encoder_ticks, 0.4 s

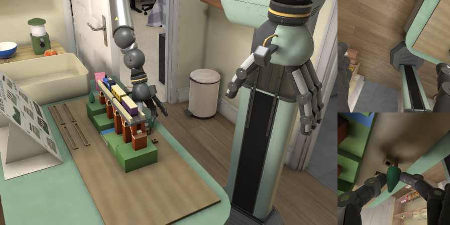R joints 67 74 -122 118 -25 -11 -75, 317 -266 59, 9 39 -92, -97 -19 -17, 16, tips 0 -18 144, 23 88 140, 0 15 146, -23 87 141. L joints 134 32 -132 95 -72 34 -126, 563 253 444, 0 0 -100, 0 -100 0, 126, tips 0 76 145, 23 -74 147, 0 -74 147, -23 -74 147. Torso joints 885. Base. Camera 1055 432 729, -66 -54 -53, -65 76 2
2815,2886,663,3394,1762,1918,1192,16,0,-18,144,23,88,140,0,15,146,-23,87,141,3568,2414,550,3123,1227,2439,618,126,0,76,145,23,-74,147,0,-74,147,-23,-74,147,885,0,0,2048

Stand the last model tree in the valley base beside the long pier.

2870,2946,700,3470,1669,1918,1228,1,0,-1,137,23,83,143,0,-11,133,-23,86,142,3568,2415,550,3124,1227,2438,618,126,0,76,145,23,-74,147,0,-74,147,-23,-74,147,885,0,0,2048
